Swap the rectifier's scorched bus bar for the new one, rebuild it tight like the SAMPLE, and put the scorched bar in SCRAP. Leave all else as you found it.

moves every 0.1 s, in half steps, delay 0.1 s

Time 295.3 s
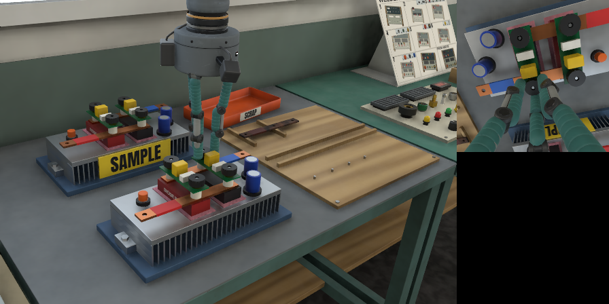C527 R493596436500600500460500408023e538492413

R498500501500506500500
hold
hold
R498500501500502500518
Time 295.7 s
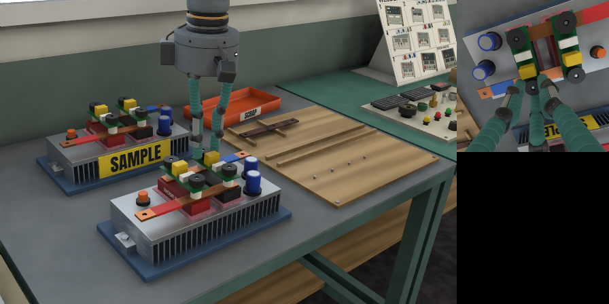C527 R493596436500600500456500410023e538492413

hold
hold
hold
hold
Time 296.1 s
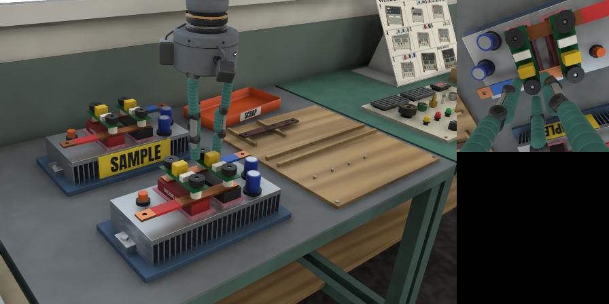C527 R493596436500600500456500410037e538492413

hold
R500490500
R500474500
R504464509
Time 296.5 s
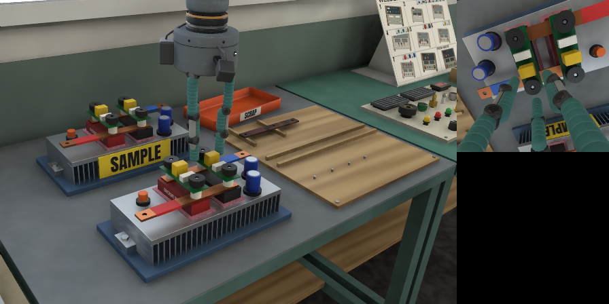C527 R493595436500600500456500410041e538492413

R510464526500498500500
R521476552
R530494576500498500500
R533508590500498500500
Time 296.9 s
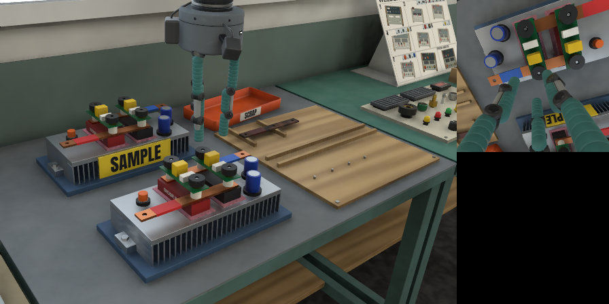C527 R496588442500600500456500410041e542489415

R535518594500496500500
R537524593
R536526591500498500500
R533528590500496500500
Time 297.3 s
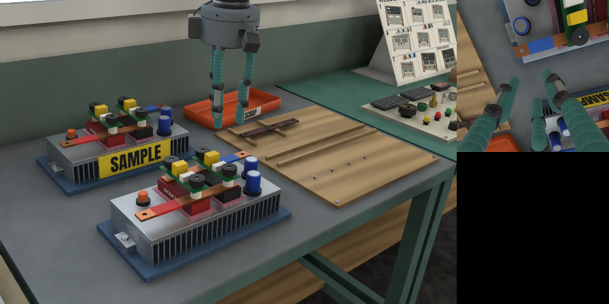C527 R504591462500600500459500409041e544491428

R533530590
R535532589
R535532589503498501500
R535534589503496501500
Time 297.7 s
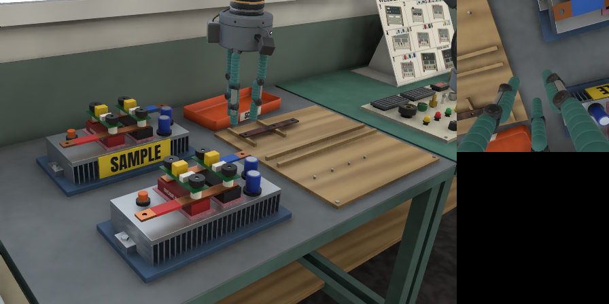C527 R511597481500600499460500408041e547496443

R533534590
R532534586500496500500
R531534584
R528530571501498502500
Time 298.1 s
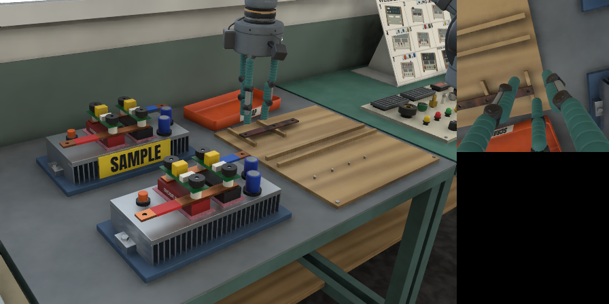C527 R519605500501600500463500407041e550505458

R521524554
R512514532
hold
R499500503
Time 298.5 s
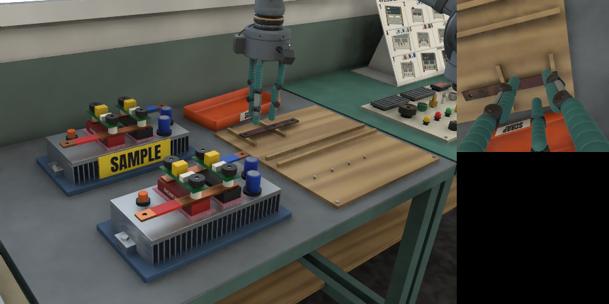C527 R524610512500600499464499407041e553511468

hold
hold
R500526500500498500500
R500548500
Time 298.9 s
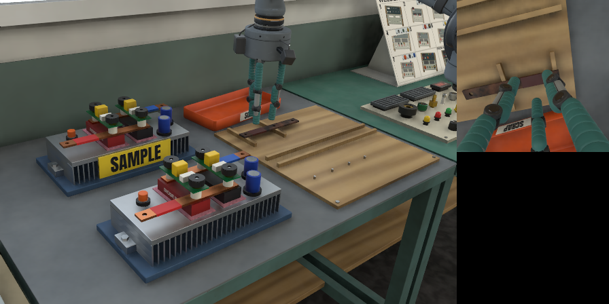C527 R524610512500600500464500407041e553511468

R501550502
R501536502
R500518500
hold
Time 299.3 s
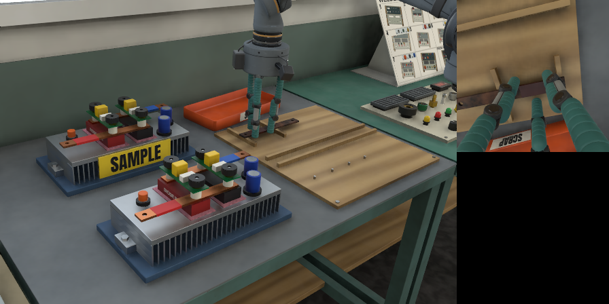C527 R524620513500600499465500406041e552517469

R500500500
hold
R500500500500498500486
hold
hold
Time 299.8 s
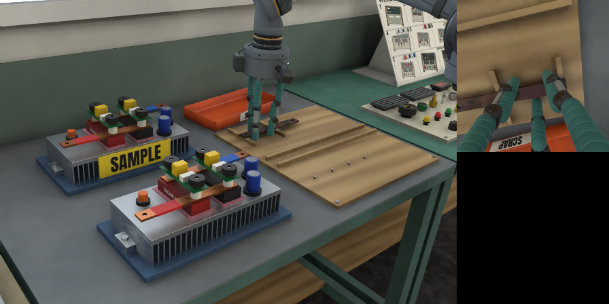C527 R524620512500600500465500406040e552518469

hold
hold
hold
R500494500500500500494
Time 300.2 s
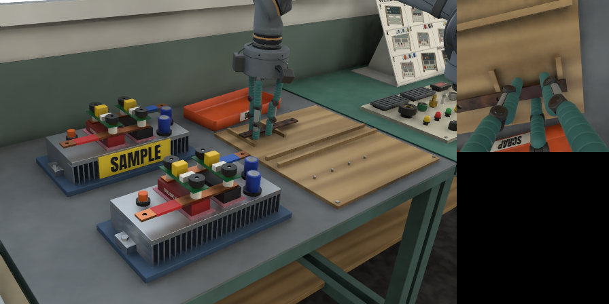C527 R524620512500600500465500406031e552518469

R500466500
R499438503
R491438516504500505500
R482454535507498508500
